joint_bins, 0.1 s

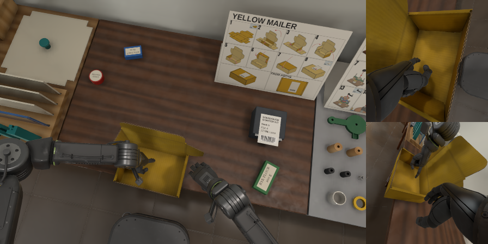R joints 22 60 -38 125 62 -59 -9, 423 -182 914, 6 -3 -100, 55 83 1, 42, tips 12 12 105, 18 67 105, 4 66 105, -10 67 102, -23 69 92. L joints 76 25 -105 98 72 -70 41, 411 55 843, -46 35 -81, -65 49 58, 0, tips 36 -67 75, 23 -121 81, 4 -30 61, -8 -28 55, -17 -29 51. Torso joints 762. Base. Camera 342 -141 1830, 28 6 -96, 20 -98 0

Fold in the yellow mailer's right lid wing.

129 131 129 123 133 130 118 134 128 128 128 128 128 128 128 128 128 128 128 128 128 128 128 126 127 126 125 127 131 128 0 128 128 128 128 128 128 128 128 128 128 128 128 128 128 128 128 128 128 128
